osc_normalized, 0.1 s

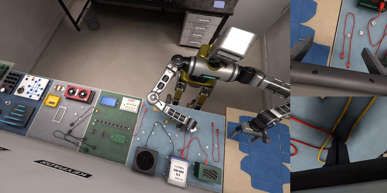R 393 -19 864, -14 20 -97, -82 -58 0, 2. L 438 250 1065, 44 0 -90, 0 -100 0, 110. Base. Camera 609 -270 1935, -32 -13 -94, -24 97 -5

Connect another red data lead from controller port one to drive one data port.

[0.001, 0.000, 0.010, 0.000, 0.000, 0.000, 1.00, 0.000, 0.000, 0.000, 0.000, 0.000, 0.000, -1.00, 0.000, 0.000, 0.000]
